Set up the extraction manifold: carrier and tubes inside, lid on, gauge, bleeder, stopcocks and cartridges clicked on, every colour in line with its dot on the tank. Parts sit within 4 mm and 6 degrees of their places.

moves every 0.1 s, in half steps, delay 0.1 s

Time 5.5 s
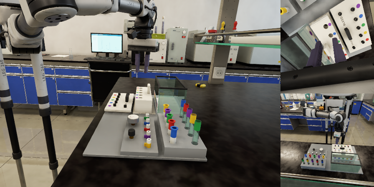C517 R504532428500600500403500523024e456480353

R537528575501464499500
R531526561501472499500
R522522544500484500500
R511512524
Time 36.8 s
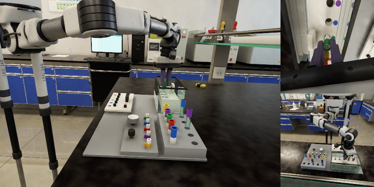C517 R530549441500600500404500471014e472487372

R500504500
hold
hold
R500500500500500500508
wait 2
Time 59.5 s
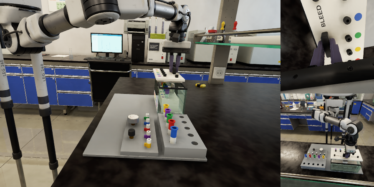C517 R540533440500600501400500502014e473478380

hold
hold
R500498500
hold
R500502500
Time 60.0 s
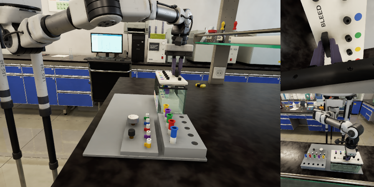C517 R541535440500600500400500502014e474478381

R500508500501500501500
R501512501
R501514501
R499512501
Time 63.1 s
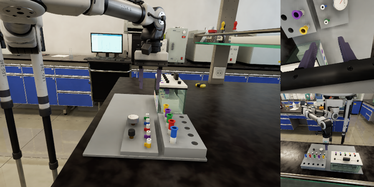C517 R506544397500600500400500502049e435479338

R449562437
R461558451
R475550469
R489534485
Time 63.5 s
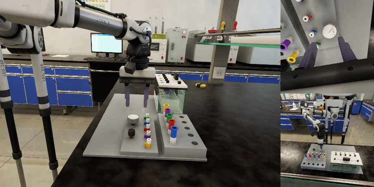C517 R497555386500600501400500502049e425485332

R496516496
hold
hold
R500500500
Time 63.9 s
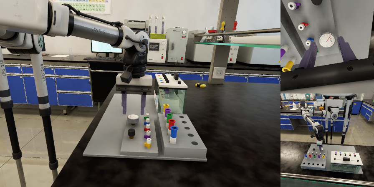C517 R496559385500600500400500502049e424486332

R500504500
R500518500
R500532500e507512501
R500534500e507512501
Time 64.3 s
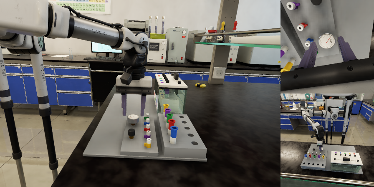C517 R496562385500600500400500502049e425488332

R500526500e503506500
Re503508500
R500504500
hold
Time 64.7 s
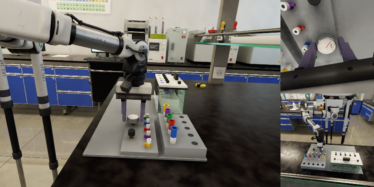C517 R496565385500600500400500502049e425489331

R500500500500500500460
R500500500500500500460
R500500500500500500460
hold
R500500500500500500460
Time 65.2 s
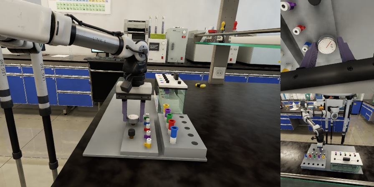C517 R496565385500600500400500502039e425489331

hold
R500496500
R500482500
R501462501
R506436508e499462507
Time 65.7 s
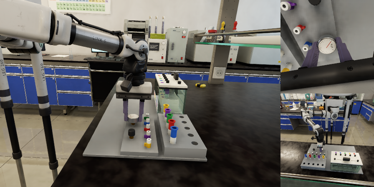C517 R496563385500600500400500502039e425488332

R512416519
R523410540
R534418558
R541432573e566460544
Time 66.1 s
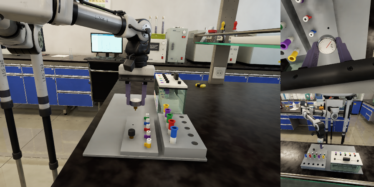C517 R499547390500600500400500502039e430480336

R547442581
R551450587
R552458588e578482560
R554466590e575482566
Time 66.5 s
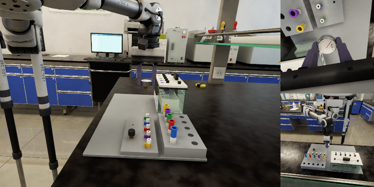C517 R509535407500600500400500502039e445474347

R554470592e574484573
R554476595e571492576
R554478595e567494581
R554482595e565496586
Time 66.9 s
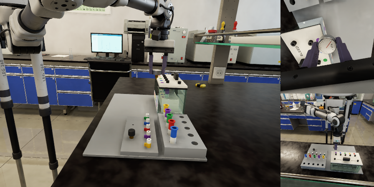C517 R519530423499600500400499502039e457472358

R555486594
R557490595
R557496595e552512597
R554500592e547508603
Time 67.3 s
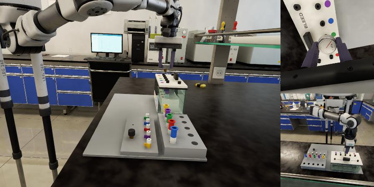C517 R532527445499600501400499502039e472473381

R549506586e538510597
R537512566
R526518543
R514514518
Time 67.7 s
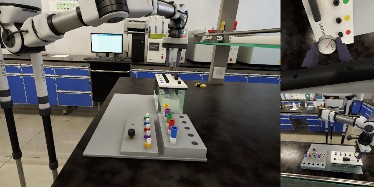C517 R540528459499600500400499502039e478475395

hold
hold
hold
R500500500
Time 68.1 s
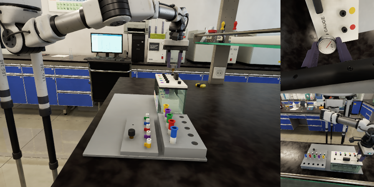C517 R542530462500600501400500502039e479477397

hold
R499504501
R499508501
R500512500
R500512500
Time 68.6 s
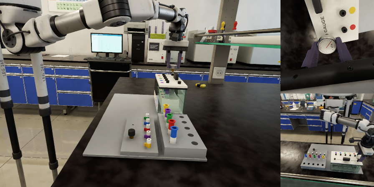C517 R542531462500600501400500502039e479477397

R500514500
R500512500
R500512500
R500512500
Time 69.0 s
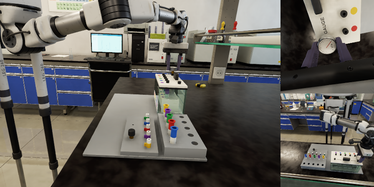C517 R542533462500600501400500502039e479478397

R500518500
R500522500
R500528500499500501500
R500530500
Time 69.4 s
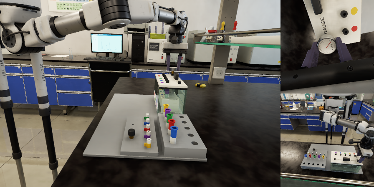C517 R542533462500600500400500502039e479479397

R503502500500500500500
R500502500
hold
hold
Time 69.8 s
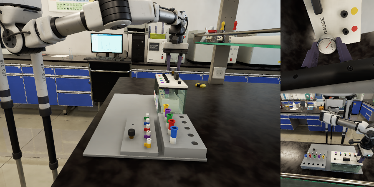C517 R542533462501600501400500502039e479479396

hold
hold
R500500500499500501500
R500498500
hold
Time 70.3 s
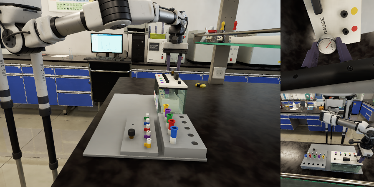C517 R542533462500600500400500502039e479479397

hold
hold
hold
R500502500500500500511
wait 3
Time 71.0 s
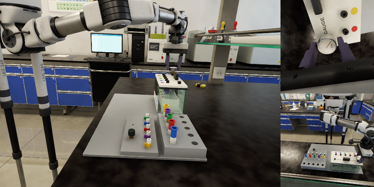C517 R542533462500600500400500502050e479479397

R499496501
R499480501
R499460499
R495450487
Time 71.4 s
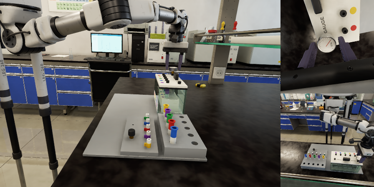C517 R541530462500600500400500502050e479478397

R487450472500500500480e486472477
R475470442e476472443
R462492414e466478412
R454512396e457490393
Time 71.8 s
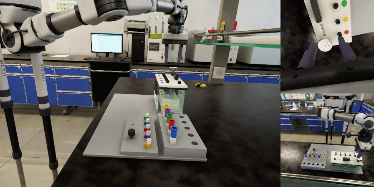C517 R537523451501600500400501502047e474473386

R451520393e453500394
R450526395e449506399
R452530396e445508406
R453534394e439510409
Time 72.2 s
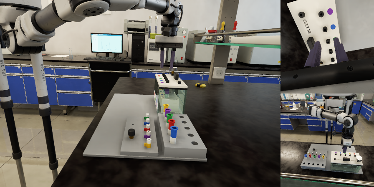C517 R528527433501600500400501502030e466473370

R453536394e435514414
R453538394e433518419
R453538397e429518427
R453540397e426518432
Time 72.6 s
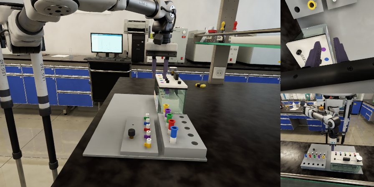C517 R517536409501600500400501502030e449476349

R453542397e422518437
R454544399e422522443
R454544399e424526450
R455546401e419524453
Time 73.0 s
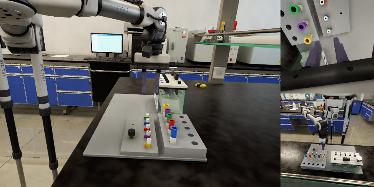C517 R507544389500600500400500502030e433481337

R455548401e420524460
R456550406e425526467
R461550413e431528472
R470546432e450524481
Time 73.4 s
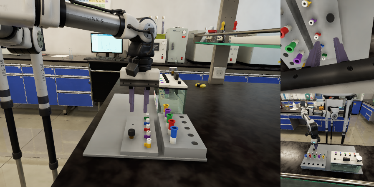C517 R498554369500600500400500502030e418486330

R480536457
R489520479
hold
hold
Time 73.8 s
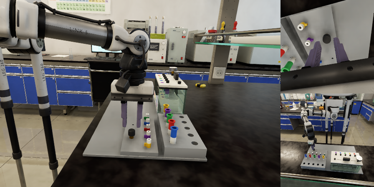C517 R495559364500600500400500502030e413489328

R501500501
hold
hold
R500518500
R501536499
